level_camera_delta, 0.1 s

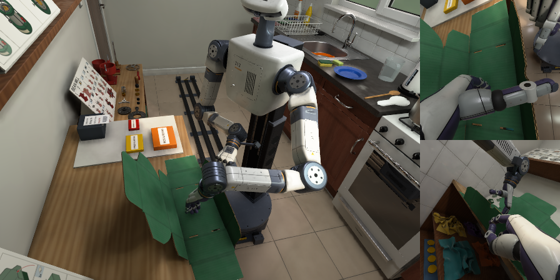R 100 792 704, -22 83 -51, -32 -56 -76, 0, tips 33 78 95, 29 109 122, 5 40 64, -10 37 58, -21 38 54. L 28 759 511, 27 93 -25, 70 -36 -62, 74, tips 116 -7 65, 21 -100 125, 3 -93 125, -12 -100 122, -32 -102 104. Base. Camera 1654, 3 64 77, 100 -5 0

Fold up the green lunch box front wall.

R500500500500500500500t500501500i500500500m500500500r500500500l499500500 L511500510501481501501t500500500i500500500m500500500r500500500l500499499 B500500500
